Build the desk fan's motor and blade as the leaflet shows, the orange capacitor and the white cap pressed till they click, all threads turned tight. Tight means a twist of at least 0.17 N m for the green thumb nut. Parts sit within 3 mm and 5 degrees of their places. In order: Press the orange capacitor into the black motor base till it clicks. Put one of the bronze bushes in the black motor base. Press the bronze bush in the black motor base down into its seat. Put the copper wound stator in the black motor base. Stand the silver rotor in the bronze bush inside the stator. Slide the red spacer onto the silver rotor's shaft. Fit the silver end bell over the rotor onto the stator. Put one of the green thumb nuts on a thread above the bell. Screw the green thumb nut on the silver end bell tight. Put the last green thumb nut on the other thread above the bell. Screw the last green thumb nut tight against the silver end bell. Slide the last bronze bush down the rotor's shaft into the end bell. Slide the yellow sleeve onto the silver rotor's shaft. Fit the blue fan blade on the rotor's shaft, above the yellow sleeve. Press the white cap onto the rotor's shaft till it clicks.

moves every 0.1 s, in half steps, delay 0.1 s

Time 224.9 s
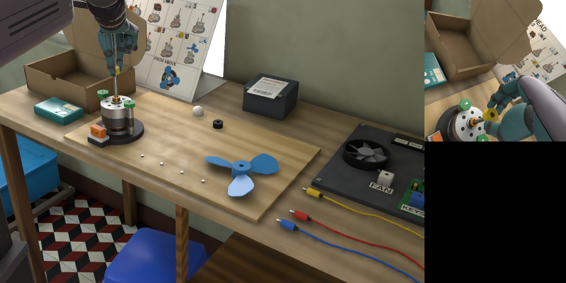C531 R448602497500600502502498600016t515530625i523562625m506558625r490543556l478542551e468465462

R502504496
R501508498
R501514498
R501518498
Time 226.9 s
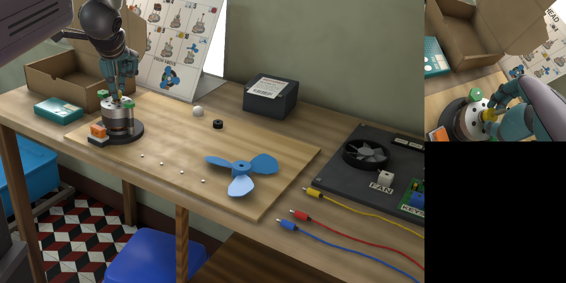C531 R448617497504600503502497600018t515528625i524562625m506560626r490543556l478542551e468480469

Rt500491499i500511500m500513500r500499502l500499501
Rt500480499i500522500m500524500r500496504l501497503
Rm500522500r500499505l500499504
Rt500488500i500512500r500499503l500499503
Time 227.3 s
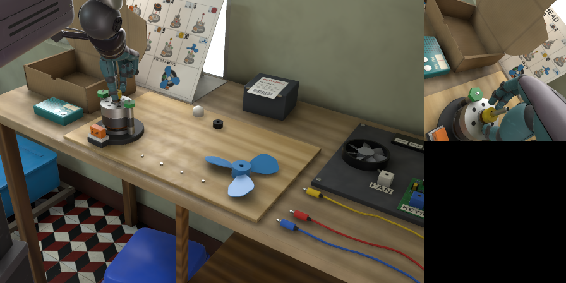C531 R448617497504600503502497600047t515515624i524578625m506577626r490541558l479540553e468480469

Rt500496500m500504500r500501505l500501504
Rl501499505
hold
Rr500500502
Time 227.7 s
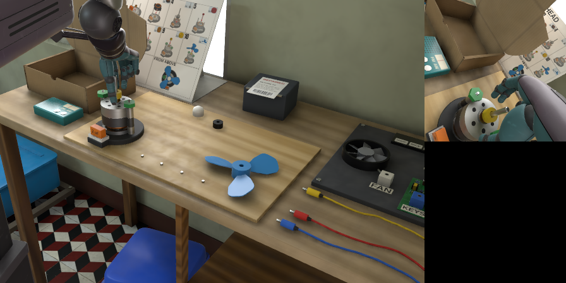C531 R448617497504600503502497600062t515508624i524585625m506585626r490541564l479539558e468480469

R501492498
R502482496r500499501
R517474488r500499501
R544476472
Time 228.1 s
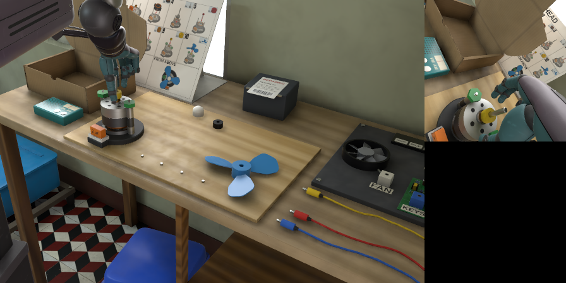C531 R449614497504600503502497600062t515508624i524585625m506585626r490541565l479539559e469478468

R574484455
R595496443499502502500
R606506434497502501500
R611512433496502503500
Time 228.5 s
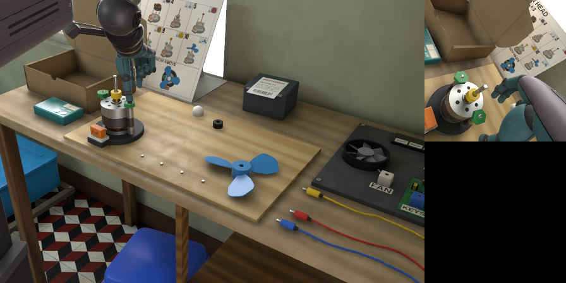C531 R465613487503600502503498600062t515508624i524585625m506585626r490540566l479539559e480476459

R614518430496502503500
R617520429496502503500
R617522429
R617522429497502501500e576520394
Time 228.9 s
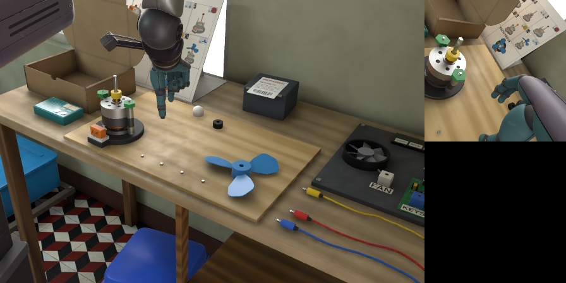C531 R483616477502600501504499600062t515508624i524585625m506585626r490540566l479539559e494478444

R617524429496502503500e569522391
R616526431496502503500e561528394
R614528432496502503500e549532404
R608530434e539532417
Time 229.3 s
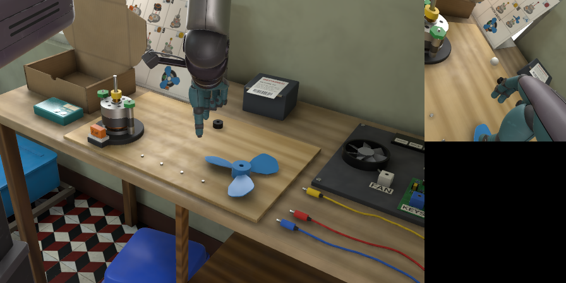C531 R503621466500600499505501600062t515508624i524585625m506585626r490540566l479539559e505482426

R597536439497502501500e529538438
R587542446e521546459
R563544459e515548476
R538542476
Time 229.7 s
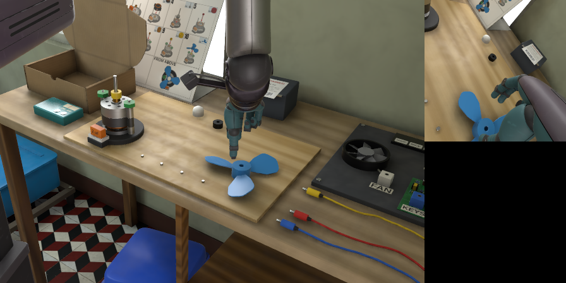C531 R518628456500600497506503600062t515508624i524585625m506585626r490540566l479539559e509489418

R514532489
hold
hold
hold
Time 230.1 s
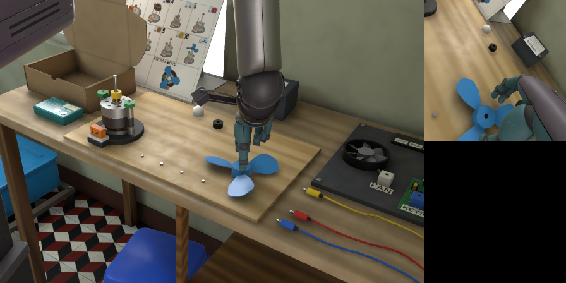C531 R520632455500600498506502600062t515508624i524585625m506585626r490540566l479539559e510493417

hold
hold
hold
R497498501
R496498500
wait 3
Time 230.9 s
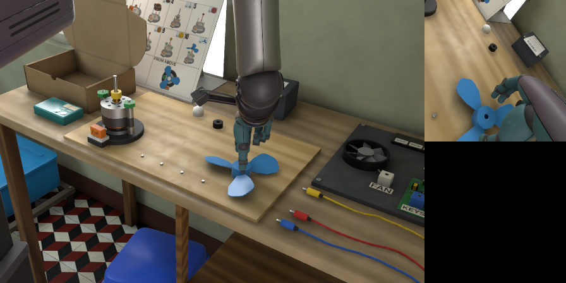C531 R520632455500600498506502600062t515508624i524585625m506585626r490540566l479539559e510493417

R498510499t500505500i500495500m500495500
R498520499
R498528499t500505500i500495500m500495500
R498524499t500505500i500495500m500495500
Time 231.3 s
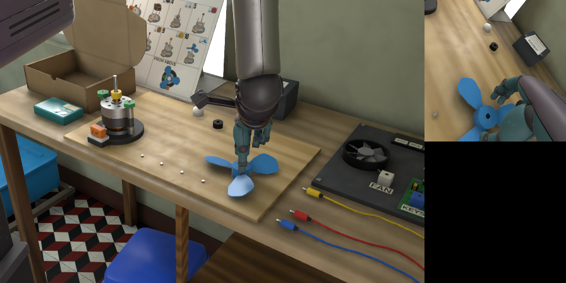C531 R520635455500600497506503600053t515512624i524581625m506580626r490540566l479539559e510496418

R498516499t500504500i500495500m500494500
Rt500504500i500495500m500494500
Rt500504500i500495500m500494500
Rt500504500i500495500m500494500
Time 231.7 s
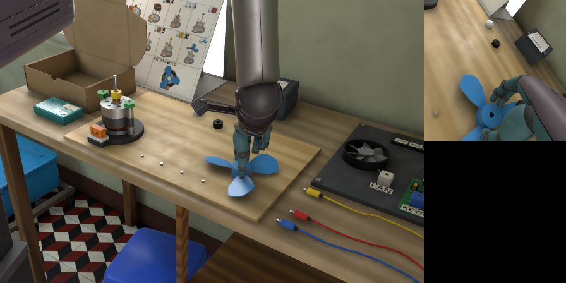C531 R520637455500600497506503600043t515517624i524575625m506573626r490540566l479539559e510498418

Rt500504500i500495500m500494500
Rt500504500i500495500m500494500
Rt500504500i500495500m500499499
Rt499500500i500495500
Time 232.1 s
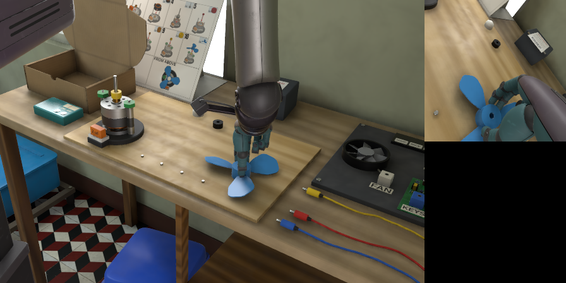C531 R520637455500600497506503600034t515520625i524569626m506569626r490540566l479539559e510498418

Rt500503500i500499500m500497499
Rt501510498i499496499m500493499r500500499l500500499
Rt501515497i499495498m500492498r500500497l500500497
Rt501514497l501500497
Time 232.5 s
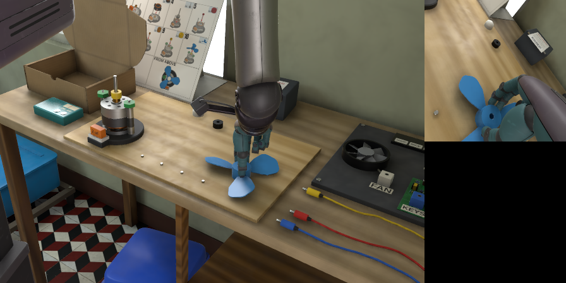C531 R520637455500600497506503600032t515521624i524568625m506567625r490540564l479539558e511498418

R498492499t501514497i499494498m500492497r500500497
R496480500i499494499r500500497l501501497
R484464506t501514497
R465448519t500515497r500500497
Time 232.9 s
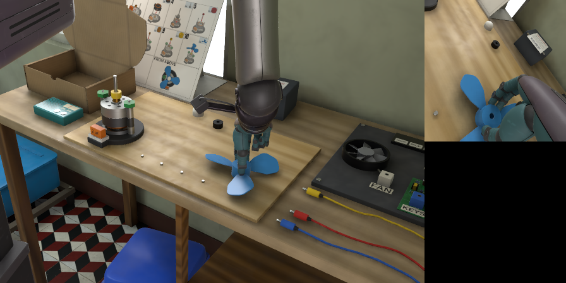C531 R519634456500600498506502600032t516521624i524568625m506567625r490540561l479540555e510496418

R447440528500496500500i499493498r500500497l500500498e489444508
R437442535500492500500m500491497l500500498e487446514
R435450536500482500500t500516497r500501497l500500498e485450517
R435456536500470500500l500501498
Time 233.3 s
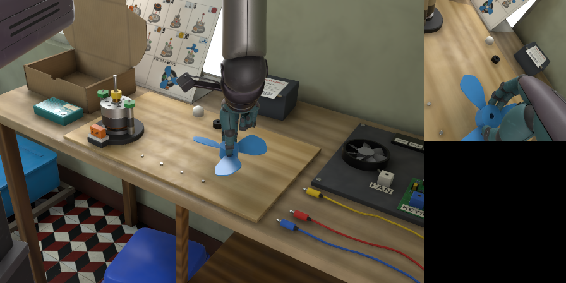C531 R509624462500600497500503600032t515521624i524567625m506567625r491541557l479540552e508486420

R429456538500460500500
R424454540500456500500t501517496r499501499
R415450544500456500500
R406446551500456500500t501518496m500490497r499502499l500501500
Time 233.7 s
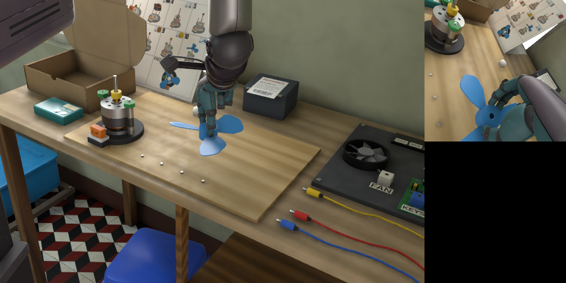C531 R496616469501600498475503597031t515521624i524568625m506567625r490542556l479541551e504479427

R399442556500456500500i499493499
R393440558500456500500i499492498e449446558
R392440558499456502500t501518496
R392442556499456502500
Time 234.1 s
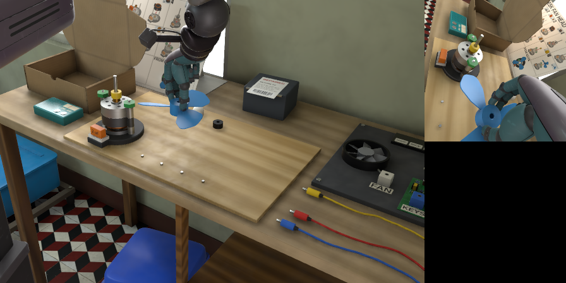C531 R481608478502600498453503588031t515521624i524567625m506567626r490543556l478542551e495470437

R399446555500456500500
R408452550500456500500
R420458544500456500500
R430466536500456500500
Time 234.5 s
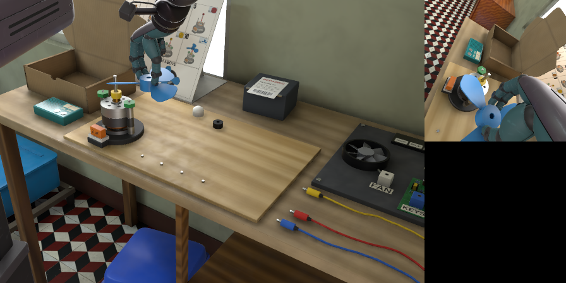C531 R465600487502600498432503573031t515521624i524567625m506567626r490543556l478542551e483462448

R436470534499462502500e441480541
R436472534499472502500
R433480535
R435492536502494501500
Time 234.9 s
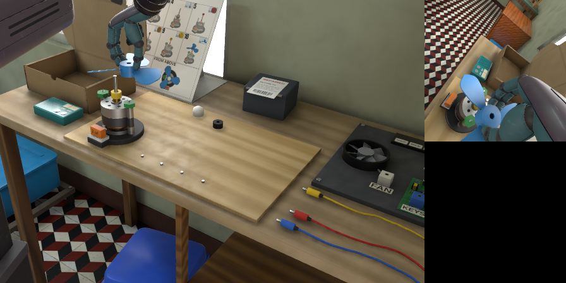C531 R453595494502600498420503559031t515521624i524567625m506567626r490543556l478542551e473459454

R447508528
R468518516
R487520505
hold
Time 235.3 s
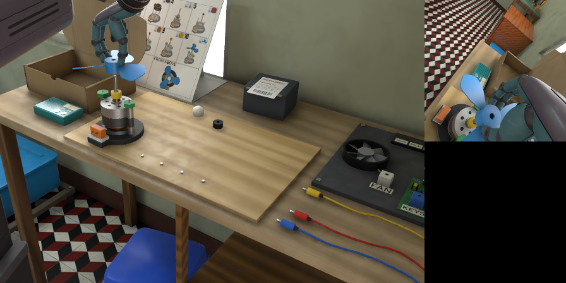C531 R447598497502600499419502559031t515521624i524567625m506567626r490543556l478542551e472461457

Rm499489496
hold
hold
hold
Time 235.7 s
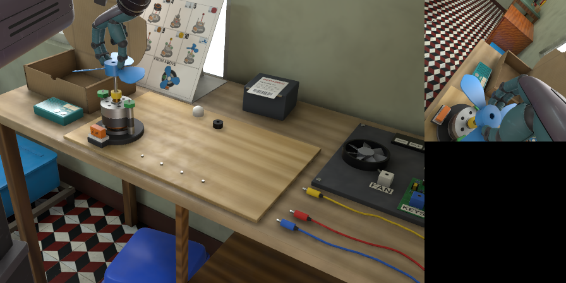C531 R447598497502600499419502559031t516521624i524567625m506567626r490543556l478542551e472462457

hold
R502500496
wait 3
R501498498
hold
hold
R501500498501494498500
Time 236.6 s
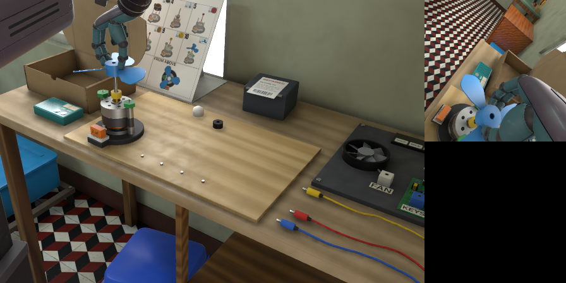C531 R447598497502600499419502559031t516521624i524567625m506567626r490543556l478542551e472462457

R500500500504490497500
R498504499
R499508497t500518496i499493499
R499512497
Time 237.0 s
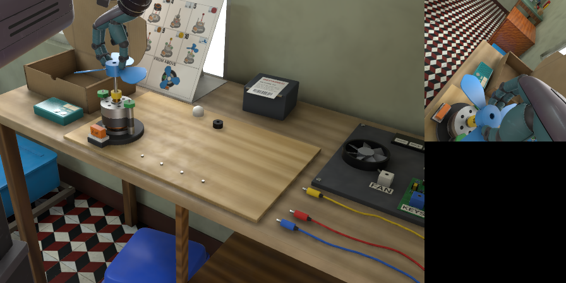C531 R447599497503600500417502556031t516521624i524567625m506567626r490543556l478542551e472463458

R499514497
R498520499
R498528499
R500536500
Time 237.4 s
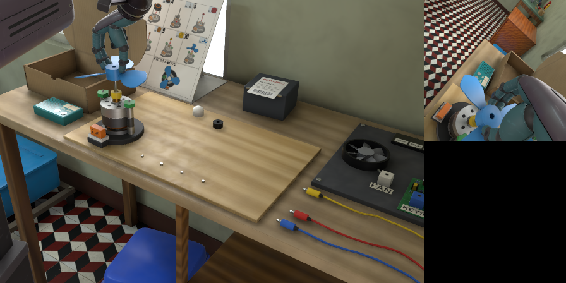C531 R447602497503600500417502556031t515521624i524567626m506567626r490543556l478542551e473466459

R501540498e520540509
R499536497e519536507
R499526497e514528504
R499514497e508516502
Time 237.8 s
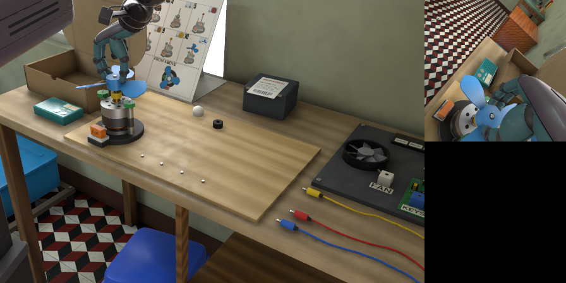C531 R447608497503600500417502556031t515521624i524567626m506567626r490543556l478542551e476472460

hold
hold
hold
Rt500509499i500496499m500494498
